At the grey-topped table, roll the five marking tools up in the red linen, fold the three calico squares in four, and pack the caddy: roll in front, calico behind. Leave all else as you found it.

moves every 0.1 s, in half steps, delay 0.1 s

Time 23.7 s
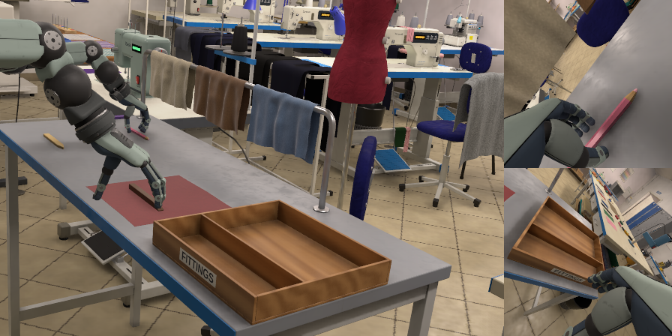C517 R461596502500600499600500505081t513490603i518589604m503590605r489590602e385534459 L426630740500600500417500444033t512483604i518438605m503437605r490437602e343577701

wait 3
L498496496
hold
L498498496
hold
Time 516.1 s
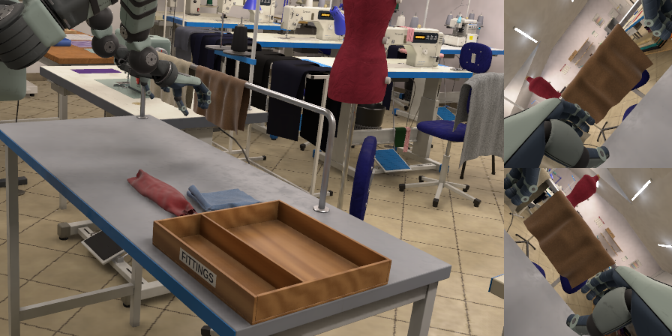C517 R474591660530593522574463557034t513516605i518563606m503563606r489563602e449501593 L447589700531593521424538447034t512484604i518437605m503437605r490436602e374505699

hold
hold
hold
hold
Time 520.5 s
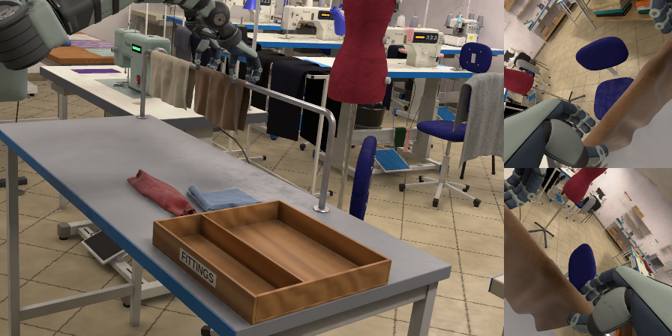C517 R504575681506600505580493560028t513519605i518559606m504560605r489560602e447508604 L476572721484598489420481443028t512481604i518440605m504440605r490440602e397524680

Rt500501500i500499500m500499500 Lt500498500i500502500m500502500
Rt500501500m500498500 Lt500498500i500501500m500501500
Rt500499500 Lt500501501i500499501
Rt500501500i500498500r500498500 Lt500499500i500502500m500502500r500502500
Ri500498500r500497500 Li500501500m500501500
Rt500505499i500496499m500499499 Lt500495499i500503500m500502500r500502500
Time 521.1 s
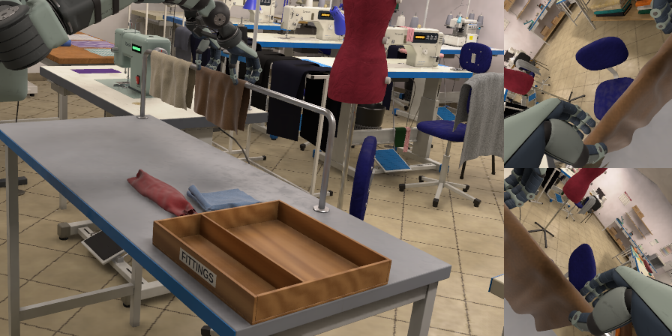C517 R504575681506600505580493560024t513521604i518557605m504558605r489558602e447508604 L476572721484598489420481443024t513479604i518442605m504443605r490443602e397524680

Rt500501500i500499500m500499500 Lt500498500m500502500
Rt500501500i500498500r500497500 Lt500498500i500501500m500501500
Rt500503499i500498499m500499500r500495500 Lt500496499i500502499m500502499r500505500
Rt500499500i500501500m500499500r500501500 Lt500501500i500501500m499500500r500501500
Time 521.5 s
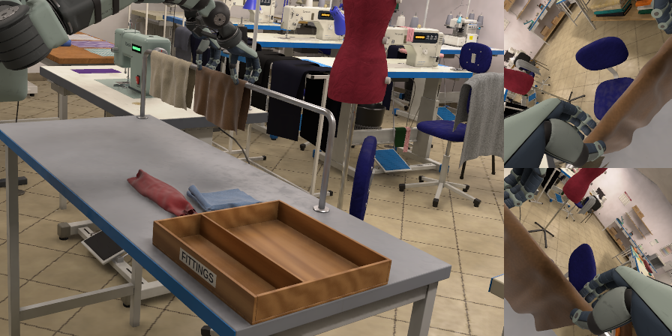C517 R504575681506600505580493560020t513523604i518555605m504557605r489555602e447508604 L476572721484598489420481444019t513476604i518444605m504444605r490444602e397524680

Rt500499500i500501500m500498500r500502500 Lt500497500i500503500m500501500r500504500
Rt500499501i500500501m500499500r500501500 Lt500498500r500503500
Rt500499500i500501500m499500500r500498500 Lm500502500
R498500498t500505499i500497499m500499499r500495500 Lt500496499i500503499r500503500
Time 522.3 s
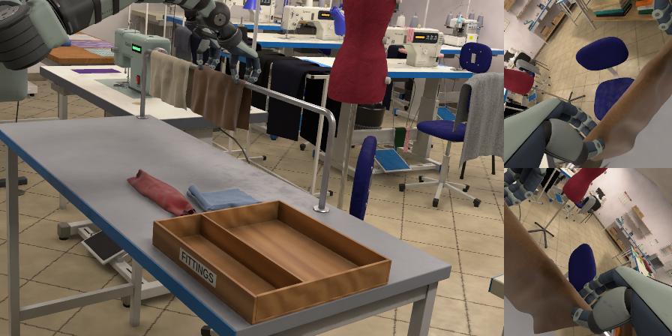C517 R504575681506600505580493560017t513525604i518554605m504555605r489552603e447508604 L476572721484598489420481444014t513473604i518447605m503447605r489449603e397523680

hold
Lm500501500
hold
hold
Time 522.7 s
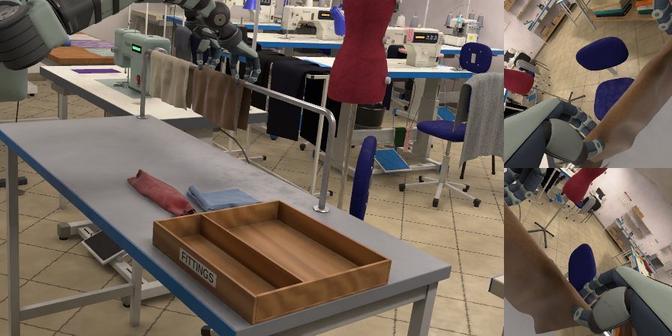C517 R504575681506600505580493560015t513527603i518553605m503554605r489551603e447508604 L476572721484598489420481444014t513473604i518447605m503447605r489449603e397523680

hold
hold
hold
hold
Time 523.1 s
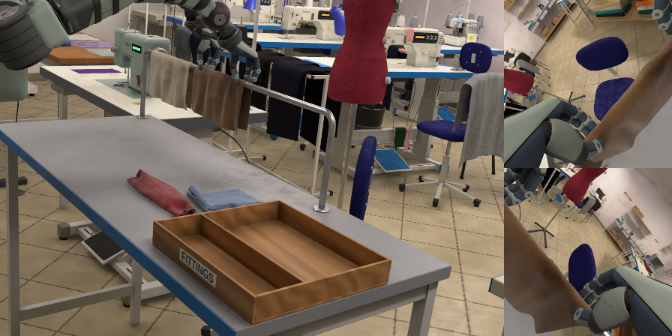C517 R504575681506600505580493560015t513527604i518553605m503554605r489551603e447508604 L476572721484598489420481444014t513473604i518447605m503447605r489449603e397523680

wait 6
Rt500504499i500497499m500499500 Lt500495499i500503500
R496498500t501505499i500496499 Lt500494498m500502499
Li500504499
Rt501505499m500499500 L494500497t501493498m500503499r500503499
R498496498t501506499 Lt500496499m500502499
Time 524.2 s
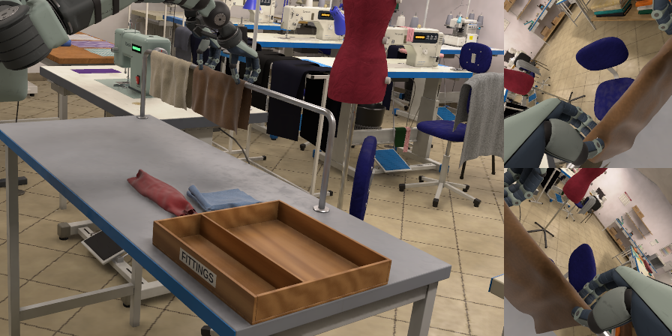C517 R504575681506600505580493560014t513527604i518553605m503554605r489551603e447508604 L476572721484598489420481444013t513472603i518447605m503447605r489449603e397524680

Ri499496499m500498500r500497499 L494498497
R498496498 Lt501495499
R498496498i500496499 L494498497
R496496498t500506498i500496499m500498499r501497500 Lt500497500
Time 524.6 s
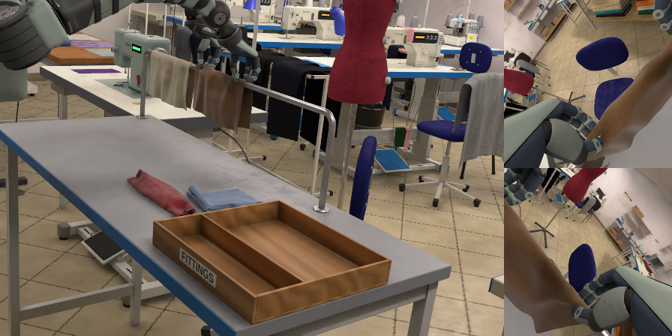C517 R504574681506600505579493560012t513528604i517552605m503553605r489550603e447508604 L477571721484598489420481444010t513471603i518448604m503448604r489451603e397524680

Ri500496499 L494498497
R498496500 L494498497
Rt500504499 L494498497t500497499m500501500r500501500
R498498498 L494496499t500496499i500502500m500502500r500502500
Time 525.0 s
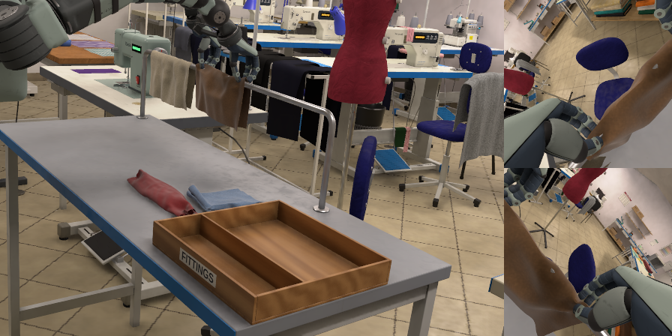C517 R504573681506600505580493560006t513532602i517549604m503551604r490548603e447508604 L477571721484598489420481444008t513470603i518450604m503449604r489452602e398525680

R498496498
R498496498 L494496497i500502500
R496496498i500498500m500499500 Lt500498499r500501500
R496496498 L494496497i500502499m500501500
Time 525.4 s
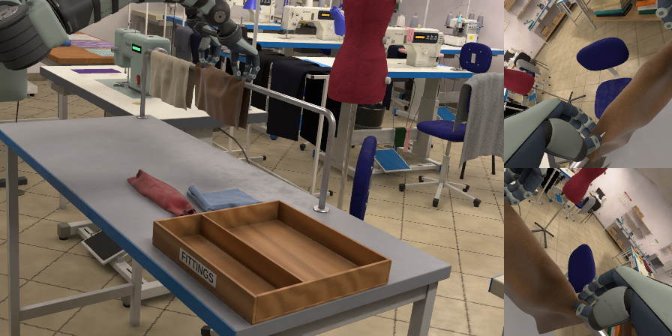C517 R504573681506600505580493560004t513533602i517548604m503551604r490547603e447508604 L477570721484598489420481443003t513466603i518452604m503450604r489453602e398525680

R498494498 Lt500498500i500502500r500501500
Rt500502500m500499500r500499499 L494496497
R496496498i500499500 L492496497
R496496498 L492496497t500498499m500502500r500501500
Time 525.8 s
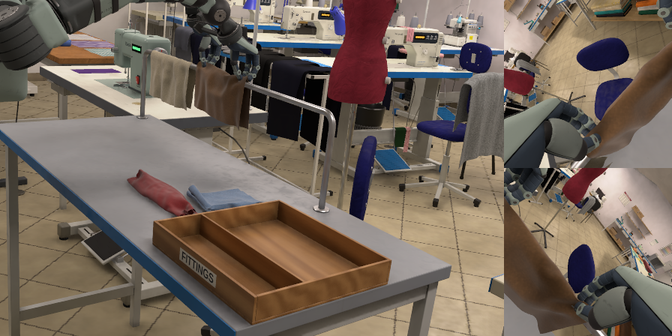C517 R504572681506600505580493560002t513534602i517547604m503550604r490547602e447507604 L477570721484598489420481444001t513465603i518453604m503451604r489454602e398526680

R496494498t500502500i500498500m500499500r500499500 Li499502499r500502500
R496494498 L494496497
R496494498m500498500r500498500 L494494497
R496494498t500503499i500497499 L494494497
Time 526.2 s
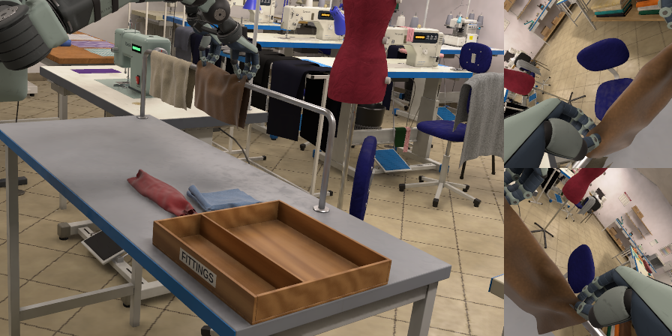C517 R504572681506600505580493560001t513535603i517547605m503549604r490546602e446507604 L477569721484598489420481443000t513465602i517453604m503453604r489456602e398526680

R498494498 L492494497
Rm500499500r500499500
hold
hold
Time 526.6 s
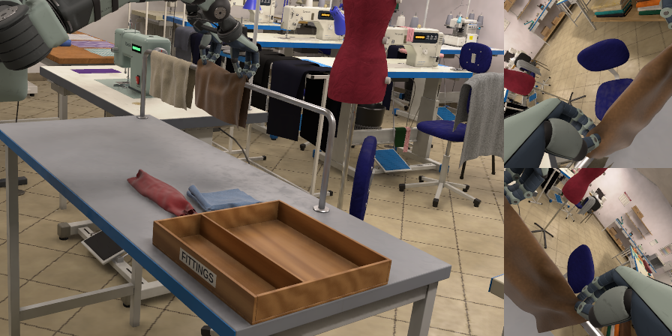C517 R504571681506600505580493560000t513535603i518546604m503548604r490544602e446507604 L477568721484598489420481444000t513465602i517453604m503453604r489456602e398526680

hold
hold
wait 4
R492494495t501504499i500496499m500499500 L490496497502500496500t501496499i500503499
R489490493502500498500t501506498 L487492493505500494500t501495499m500501500
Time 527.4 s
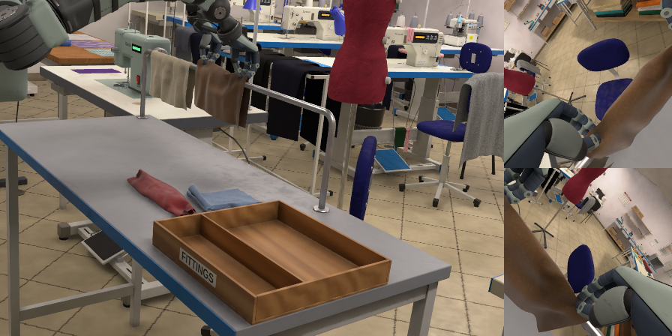C517 R504571681506600505580493560000t513535603i518546604m503547604r490544602e446506603 L477568722485598489420481443000t513465602i517453604m503453604r489456602e397524680

R485484490502500496500 L479486488505500492500
R481478486503500494500t501506498i499495499m500498500r500499500 L476480482507500491500
R477472484505500492500t501506498i499495498 L472474479511500487500t501495498i500504499m501502499
R474470481507500491500 L470472479511500485500e448428513
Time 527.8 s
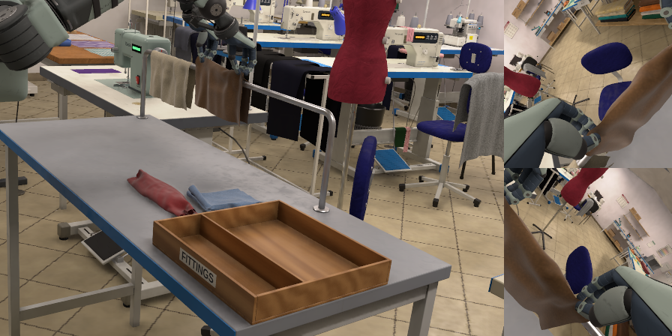C517 R501567679509599507579489560000t513536603i518546605m503546604r490544602e445501598 L474565720491599494419489443000t513464603i517453604m503453605r489456602e389508682

R474470481505500492500t501507498i500494498m500499499r500498500 L470470479511502485500
R474468479505500492500 L472470479511500485500
R476468480505500492500e497480472 L474470479510500483500
R478468482505500492500m500499500 L472470481510500483500
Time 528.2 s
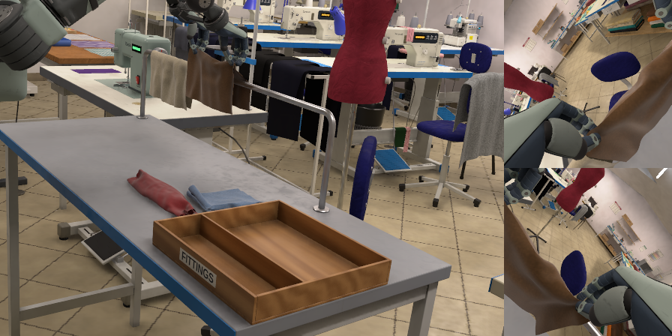C517 R496561675515598511578481559000t512536603i518546605m503545604r490542602e444495591 L469559716503600503418504442000t513464602i517453604m504453604r489456602e377495684

R475468484507500493500 L472468481511500485500
R476468482507500493500 L474466481511500485500
R476468480505500492500 L474466481511500485500
R476468480505500492500i499493498 L474468481511500485500
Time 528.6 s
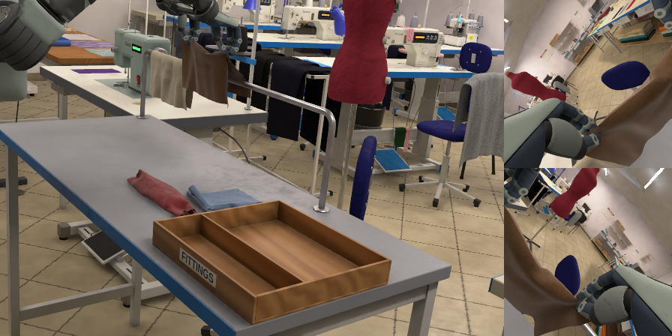C517 R491554671520597515577475558000t512536603i518546605m503545604r490541602e442490585 L463552712515598511420519443000t513464602i517453604m504453604r489456602e368487684

R476474482507500493500t501507498 L473476483512500483500
R476484482507500493500 L471484483512502483500
R474500479505500492500t501508497m500498499r500499500 L472500481507500489500
R474518479503500494500i499493497 L472516481505500492500
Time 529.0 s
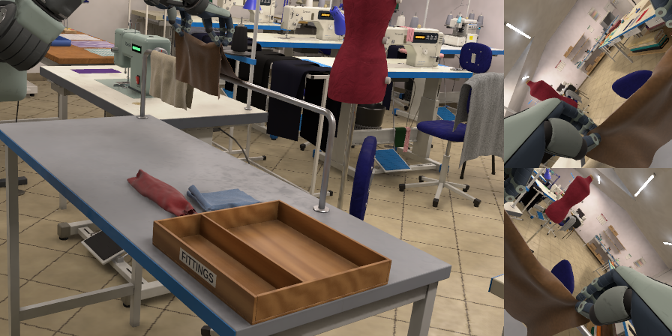C517 R486550668526595520575467557000t512536604i518546606m503545604r490541602e440486580 L458547709527594519422533446000t513464602i517453604m504453604r489456602e361483683

R480530482503500494500t502509497 L477530486505500494500
R485536487502500496500 L483536490502500496500
R489540491502502498500 L487540493
R492540495 L491540493
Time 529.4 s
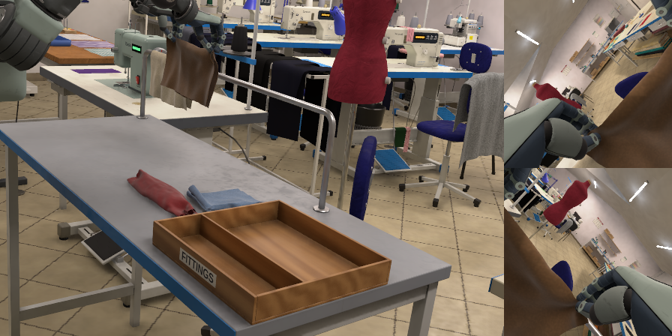C517 R483556664529593522574464556000t512536603i517546606m503545604r490540602e441487580 L454554706530593521424537447000t513464602i517453604m504454604r489456602e361483684

R494540497 L494540495
R498540498 L496540498
R500540498 L496542500
R500542498 L498542500
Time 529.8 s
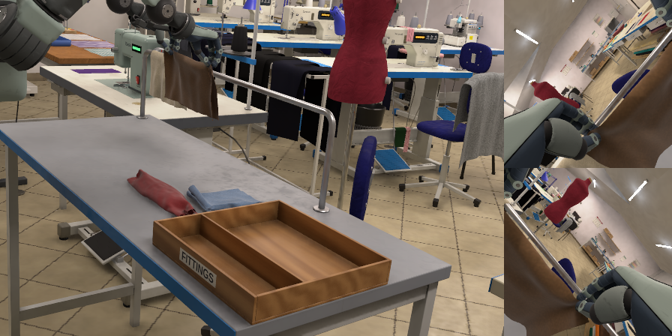C517 R482565664529593522575464556000t512536604i517546606m503545604r490540602e443490583 L454563706530593521424537447000t513464602i517453604m504454604r489456602e365486685

R500540500e521526514 L498540500
R498540500498500502500 L498540500
R500540500 L500538500500500502500
R500540500 L498538500
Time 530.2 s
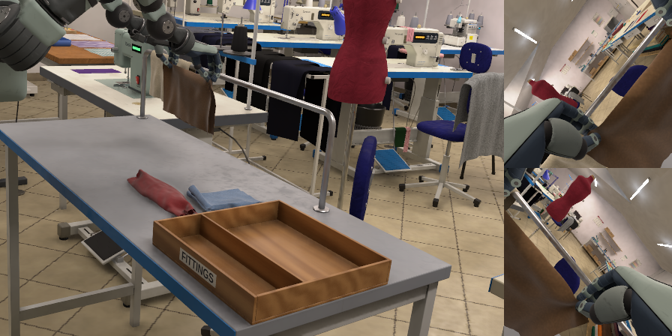C517 R482574664528594521575465556000t512536604i517546606m503545604r490540602e446495586 L454572706530593521424536447000t513464602i517453604m504454604r489456602e370490687

R500540500 L498540500498500500500
R498540498 L498540498498500500500e521528516
R498540498 L498540500
R500542500500500502500 L498540500500500502500
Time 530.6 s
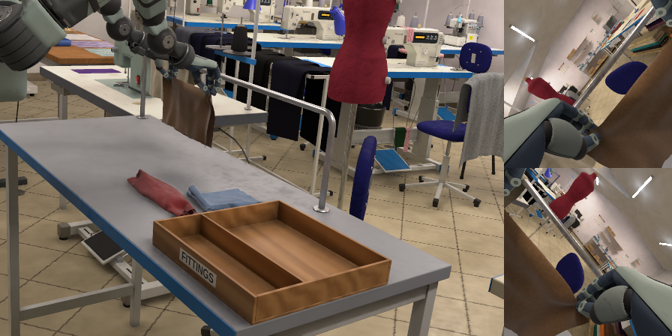C517 R483583664528594521575465556000t512536604i517546606m503545604r490540602e449499590 L454581706529594520423535446000t513464602i517453604m504454604r489456602e374495689

R500540500 L498540500
R500540498 L498540498
R496538498 L496540498
R492538495 L492538495
